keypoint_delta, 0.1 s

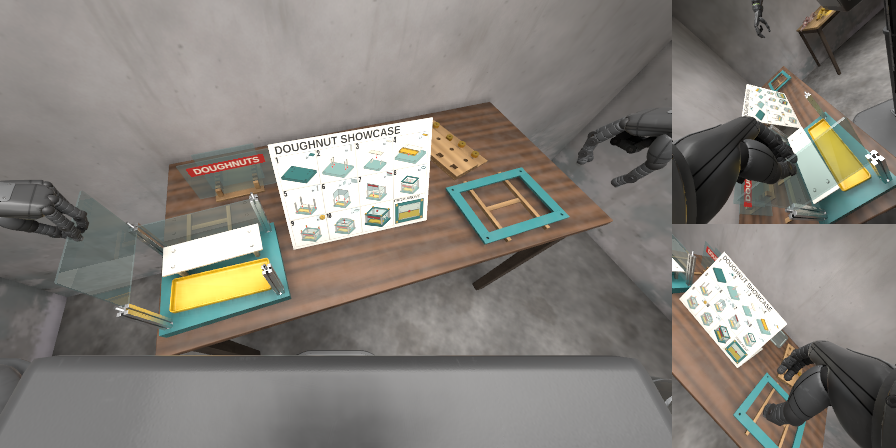R 410 281 274, -1 100 0, -42 0 91, 40, tips 13 13 105, 20 66 105, 6 65 105, -9 34 56, -18 33 50. L -426 352 199, 3 100 1, -93 3 -36, 0, tips 13 -34 105, 21 -44 106, 6 -45 105, -9 -36 47, -18 -35 43. Base. Head 0 58. Camera 668, 0 85 52, 100 0 0

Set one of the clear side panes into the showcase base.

R500500500502500496498500504t500500500i500500500m500499500r500500500l501500499 L500506501t503482493i497509497m499509495r500501500l500500500 B500500500
